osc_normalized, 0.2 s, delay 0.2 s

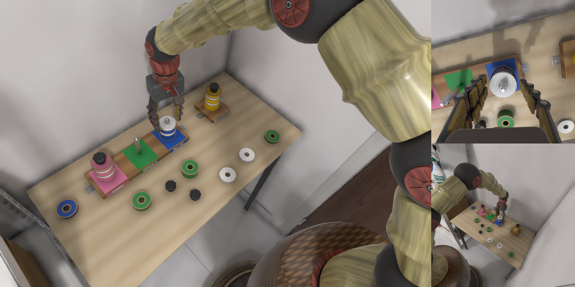R 649 214 98, -1 0 -100, 19 -98 0, 64. Base. Camera 113 351 793, 48 -30 -82, -37 -92 12

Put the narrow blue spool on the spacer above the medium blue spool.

[-0.041, 0.024, 0.049, -0.001, -0.005, 0.000, 0.02, 0.000, 0.000, 0.000]
